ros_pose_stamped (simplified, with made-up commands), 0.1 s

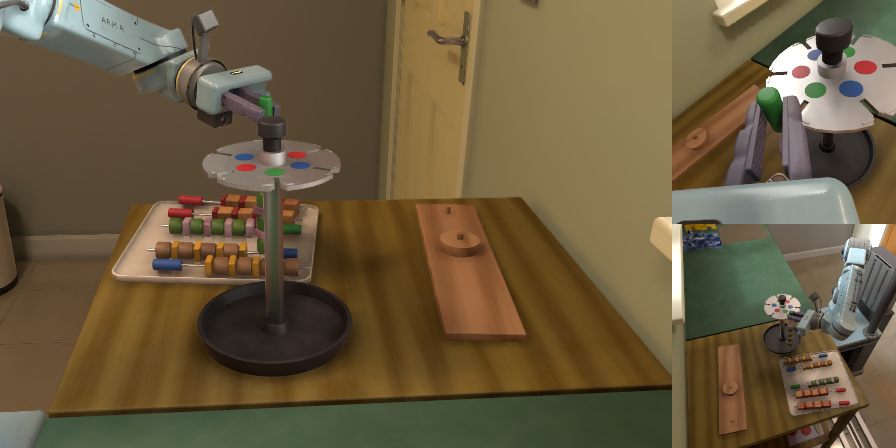R 478 258 261, 67 -72 -17, -73 -68 1, 14. Base. Camera 473 -604 510, 11 90 -42, 99 -11 2
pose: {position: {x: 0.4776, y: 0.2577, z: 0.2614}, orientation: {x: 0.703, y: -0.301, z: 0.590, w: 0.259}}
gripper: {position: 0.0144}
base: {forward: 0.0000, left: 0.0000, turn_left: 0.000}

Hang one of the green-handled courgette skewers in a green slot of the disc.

pose: {position: {x: 0.4777, y: 0.2413, z: 0.2590}, orientation: {x: 0.703, y: -0.302, z: 0.589, w: 0.259}}
gripper: {position: 0.0000}
base: {forward: 0.0000, left: 0.0002, turn_left: 0.000}
